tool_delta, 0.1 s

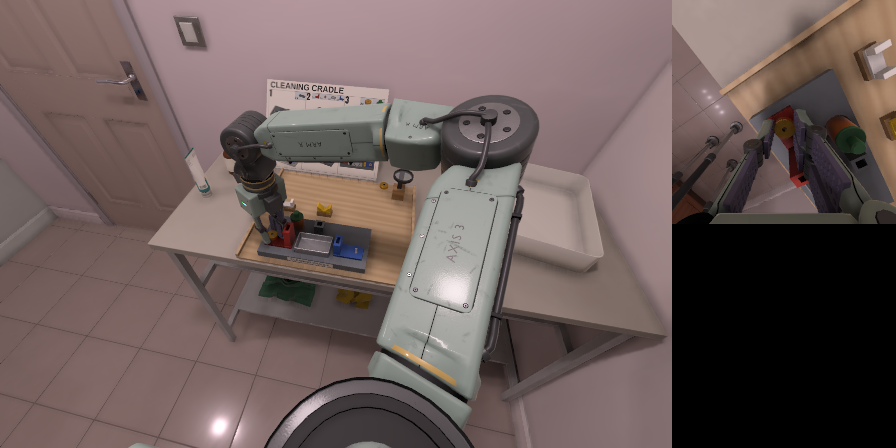R -149 514 443, 0 100 0, 69 0 72, 23. Camera 569, 0 74 67, 100 0 0

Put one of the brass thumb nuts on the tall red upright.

R503500500500500556497
